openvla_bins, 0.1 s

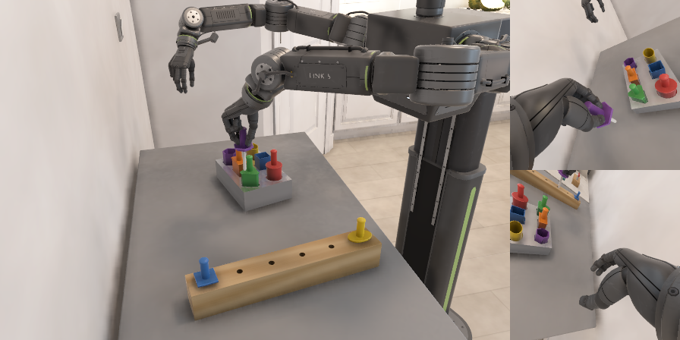R -208 -258 1275, 4 88 48, -30 46 -83, 48, tips 13 9 105, 20 70 106, 5 70 105, -8 34 55, -18 33 50. L -25 -67 924, 4 88 47, 79 26 -56, 10, tips 13 -29 104, 20 -51 105, 5 -51 105, -8 -35 47, -18 -34 43. Base. Camera 610, -4 -88 -47

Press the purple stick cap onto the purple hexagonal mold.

128 128 128 128 128 128 153 128 128 128 128 128 128 128 128 128 128 128 128 128 128 128 124 118 144 126 122 125 0 128 128 128 128 128 128 128 128 128 128 128 128 128 128 128 128 128 128
